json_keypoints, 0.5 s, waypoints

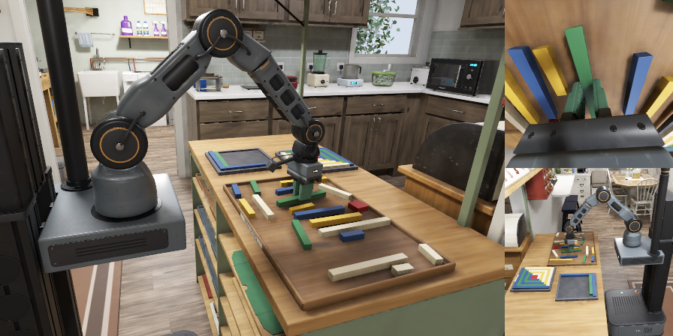R 546 -3 37, -1 0 -100, -13 99 0, 17. Base. Camera 103 -757 435, 33 88 -35, 94 -35 2
{"arm": {"points": [546.7, -3.3, 157.2, 548.1, -21.5, 37.2, 543.2, 14.8, 37.2]}, "base": [0.0, 0.0, 0.000]}

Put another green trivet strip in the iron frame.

{"arm": {"points": [536.9, 73.0, 192.2, 537.4, 63.1, 72.2, 534.8, 82.9, 72.2]}}
